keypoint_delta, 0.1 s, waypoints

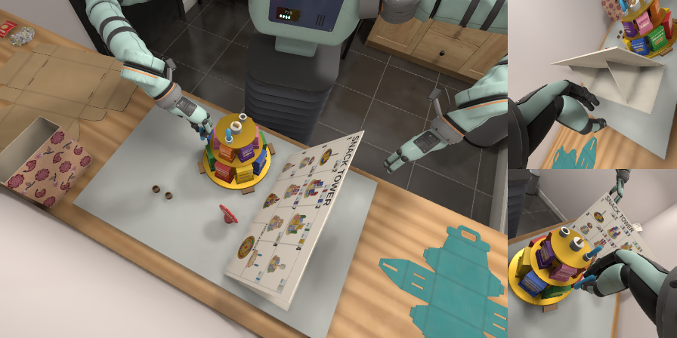R -110 613 401, 3 100 -1, 90 -3 -43, 5, tips 13 32 105, 20 50 105, 5 48 105. L 367 585 303, 0 100 0, 84 0 55, 25, tips 12 -21 104, 20 -58 105, 5 -58 105. Base. Camera 825, 4 90 43, 100 -4 0

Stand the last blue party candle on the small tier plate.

R559461535508500498501499506t500506498i499496499m500497499 L500500500504500503496500498t500501500i500500500m500500500 B500500500
